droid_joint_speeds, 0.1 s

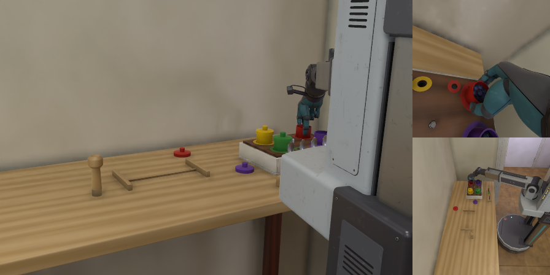R joints 17 84 144 -2 -47 3, 755 -200 88, 1 0 -100, 94 -33 1, 45, tips 15 15 122, 24 75 123, 6 75 123, -8 29 64, -17 31 56. Torso joints 713. Base. Camera -598 592 464, 92 -30 -26, -31 -95 2

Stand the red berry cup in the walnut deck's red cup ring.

[-0.01, 0.00, 0.002, -0.05, 0.00, 0.08, 0.53, 0.000, -0.040, 0.005, 0.001, 0.026, 0.000, 0.000, 0.026, 0.005, 0.000, 0.000, 0.000, 0.000, 0.000, 0.000, -0.001, 0.000, 0.000, 0.00]
